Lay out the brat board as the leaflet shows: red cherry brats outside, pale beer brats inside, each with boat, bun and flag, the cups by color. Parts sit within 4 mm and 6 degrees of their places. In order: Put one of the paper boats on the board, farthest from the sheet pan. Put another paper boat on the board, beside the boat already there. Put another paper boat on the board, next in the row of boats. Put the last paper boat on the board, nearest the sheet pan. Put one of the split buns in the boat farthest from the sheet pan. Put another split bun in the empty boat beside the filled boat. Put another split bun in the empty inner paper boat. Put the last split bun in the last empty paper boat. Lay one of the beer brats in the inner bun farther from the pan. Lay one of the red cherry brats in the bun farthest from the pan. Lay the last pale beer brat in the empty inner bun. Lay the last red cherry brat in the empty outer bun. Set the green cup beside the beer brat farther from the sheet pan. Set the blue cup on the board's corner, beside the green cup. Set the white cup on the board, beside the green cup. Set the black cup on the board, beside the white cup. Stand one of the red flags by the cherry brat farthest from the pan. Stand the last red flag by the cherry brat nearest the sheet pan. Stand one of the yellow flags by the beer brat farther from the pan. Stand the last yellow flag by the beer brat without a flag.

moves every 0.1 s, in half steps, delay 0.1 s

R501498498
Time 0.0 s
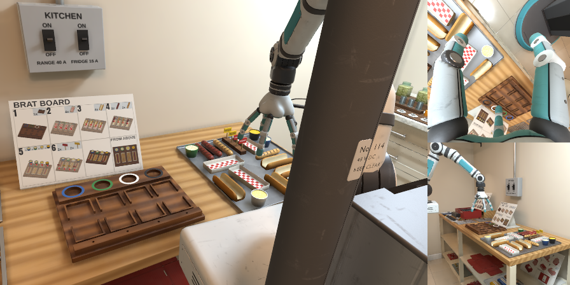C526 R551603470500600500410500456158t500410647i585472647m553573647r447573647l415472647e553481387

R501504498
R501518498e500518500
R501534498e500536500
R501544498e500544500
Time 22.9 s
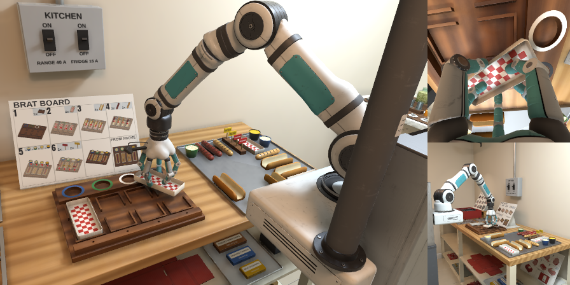C526 R464652482500600500551499586067t500456647i531490644m523532646r475532646l469490644e529520444

R436496430498536501500
R436498430500534500500
R436500432501534502500
R439504434501534502500
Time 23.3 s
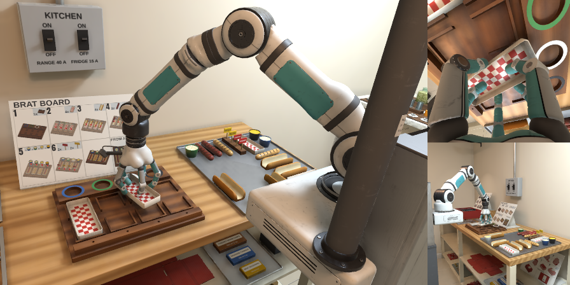C526 R449652467500600500572499569067t500456647i531490644m523532646r475532646l469490644e522523436

R446506440498532501500
R463512456498522501500
R479516477501510502500
R493510489
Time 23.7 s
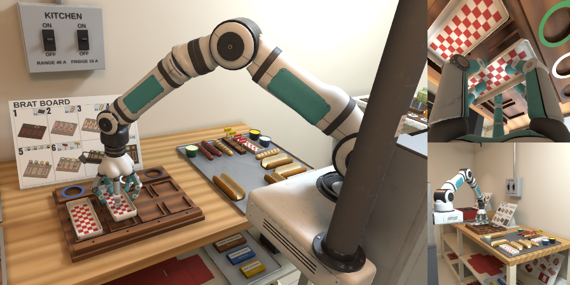C526 R438655456500600500585500553067t500456647i531490644m523532646r475532646l469490644e516529431

hold
hold
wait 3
R502498501
hold
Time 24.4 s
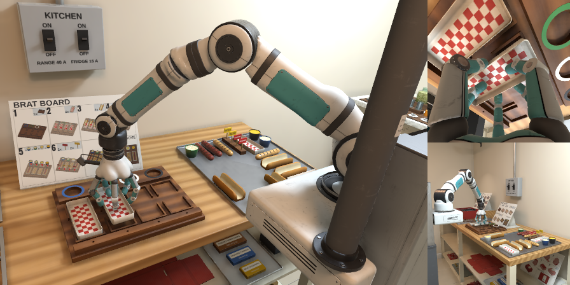C526 R438656455500600500585500553067t500456647i531490644m523532646r475532646l469490644e515530430

R504496501
R504496499
hold
hold
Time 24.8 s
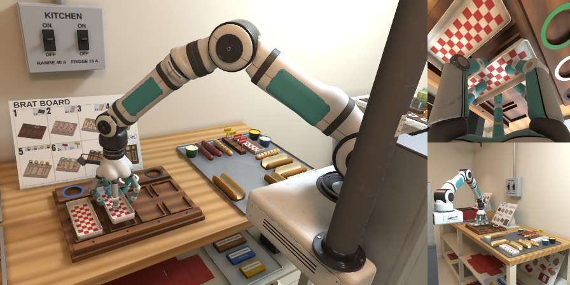C526 R438655456500600500585500553067t500456647i531490644m523532646r475532646l469490644e515530430

R501506498500502500500
R501514498498502499500
R503520497
R504518499500500500500
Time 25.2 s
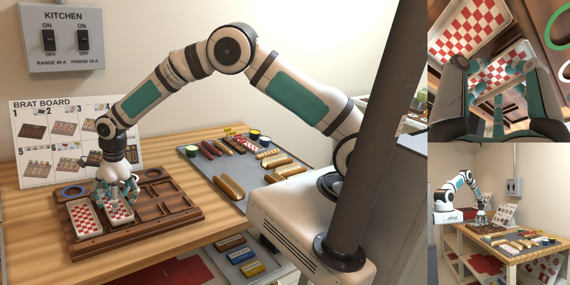C526 R438658455500600499585500552067t500456647i531490644m523532646r475532646l469490644e514531431

R504516499
R502512499t500507498m501496499r501494498
Rt500502500m500498500r500498500
Rt500499500m500501500r500501500
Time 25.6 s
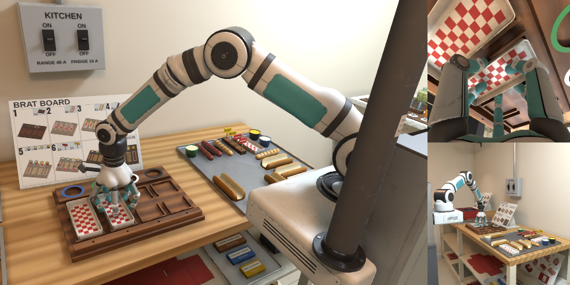C526 R438661455501600500585500552068t500455647i531490644m523532646r475532646l469490644e513534431

Ri501500500m501501500r499501500l499500500
Ri502499500m501501500r499501500l498499500
Rt500500499m501501500r499501500
Rt500498499i504499500m503503500r497503500l496499500
Rt500496499i508497501m505506500r495506500l492497501
Rt500496500i510497502m506507500r495507500l490497502
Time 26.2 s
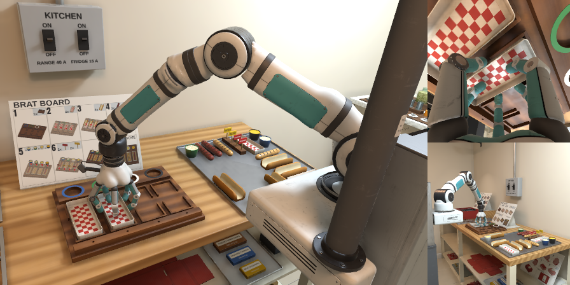C526 R438661455501600500585500552073t500452646i534489644m525534646r474534646l466489644e513534431

Rt500499500i509497502m505506500r497506500l491497502
Rt500502501i506498502m502502501r499503501l494498502
Rt500503500i504499501m499500501r501500500l496499501
Rt500502500r502498500
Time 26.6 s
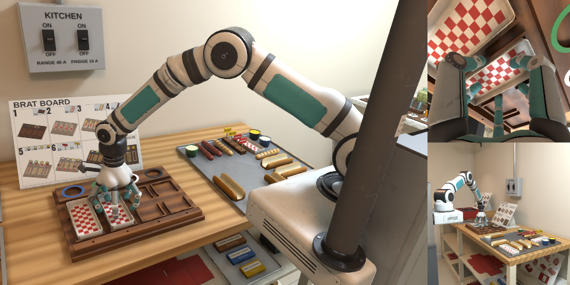C526 R438662455500600500585500552084t500450646i543486646m530540646r470541646l457486646e513534431

Rm499499500
Rr501499500
R502496499
R502484499
R507468502t500502500i499500500m499498500r501499500l501500500
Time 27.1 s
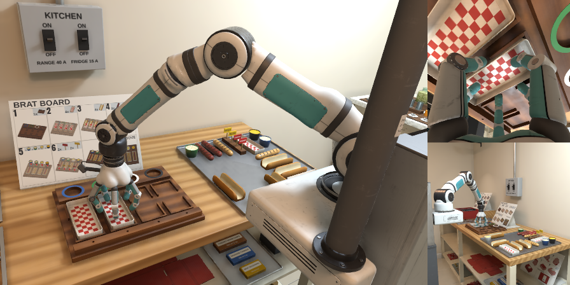C526 R438661455500600500585500552081t500452647i545485646m529539647r472539647l455485646e513534431

R521460517t500503499i496501499m498496499r502497499l504501499
R537460538t500506499i491503498m494492498r505492498l509503498
R554468560t500500501i500500501m499500500r500499500l500500501
R568480575500498500500t500498501i503499501m501502501r499502501l497499501
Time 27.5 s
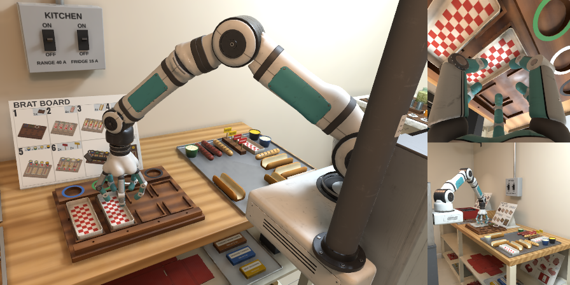C526 R445653463500600500585500552070t500456646i540487646m525534646r475534645l460487646e519526434

R575488579
R575490577t500499500
R573492578
R573492580502498499500
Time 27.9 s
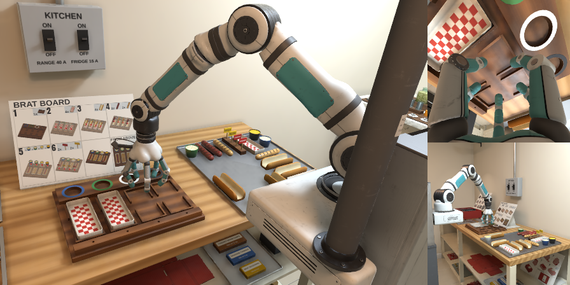C526 R459651478500600499585500553077t500453647i544485647m527537647r473538647l456485647e525521440

R575492579
R573490580500498500500
R573490580
R573492580
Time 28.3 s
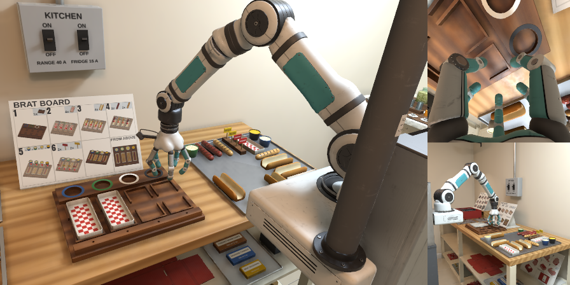C526 R474649496500600499584501554077t500453647i544485647m527537647r473538647l456485647e533518448

R573492578502498499500
R573492578
R575492579
R575492579499498498500
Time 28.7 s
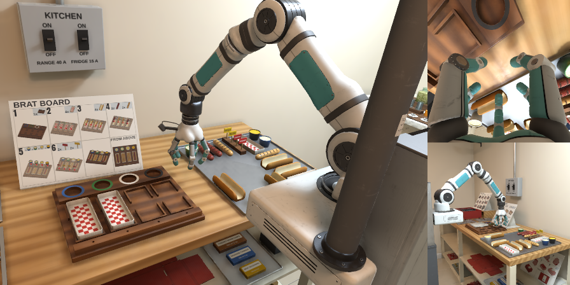C526 R490648514500600500583500555077t500453647i544485647m527537647r473538647l456485647e541518456

R573490580
R573492580
R573492580
R573492580502498501500
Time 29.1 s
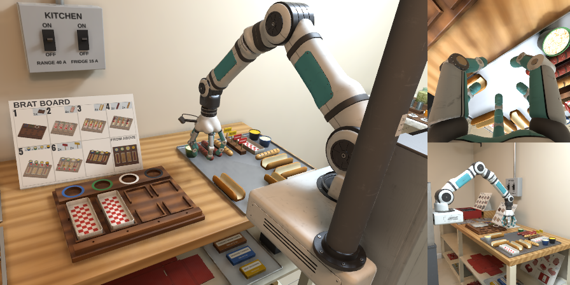C526 R506647532500600499583500556077t500453647i544485647m527537647r473538647l456485647e549520464

R573492578
R573490578500498500500
R573490580
R573492580
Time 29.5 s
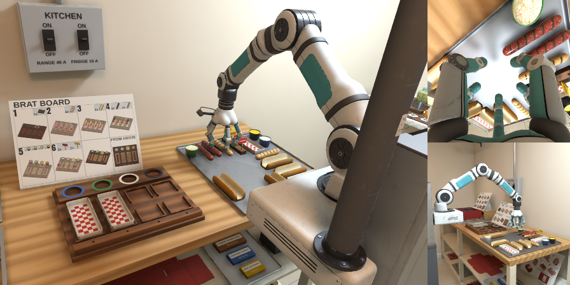C526 R522645549499600499582501557077t500453647i544485647m527537647r473538647l456485647e556524472

R573492578502498499500
R573492578
R573492578
R573494578502498499500
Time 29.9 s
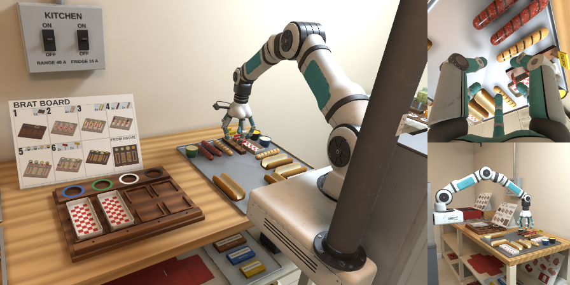C526 R538644567500600500581501558077t500453647i544485647m527537647r473538647l456485647e564531480

R573498578
R572506576
R561528564500498500500
R544548548
